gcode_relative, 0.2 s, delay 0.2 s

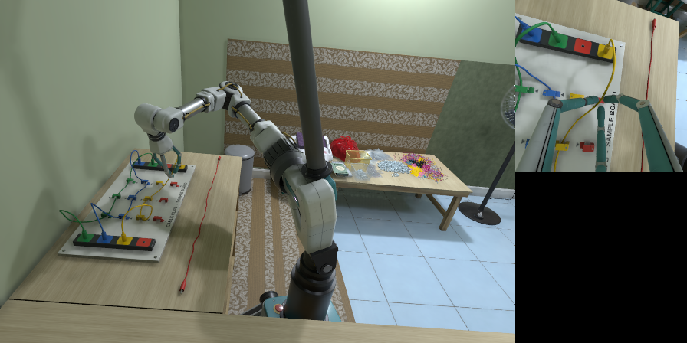R 489 -415 76, -20 -31 -93, -83 56 0, 12, tips 0 -12 199, 10 6 200, -12 7 199. Base. Camera 466 718 732, -25 -83 -49, -97 24 8

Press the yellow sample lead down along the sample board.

G91 G1 X0.1 Y-0.4 Z-0.1 A0.0 B0.0 C0.0 S0.0
M100 (thumb) 0.0 2.9 0.1
M100 (index) -1.8 -1.0 0.0
M100 (middle) 2.5 -1.3 0.0
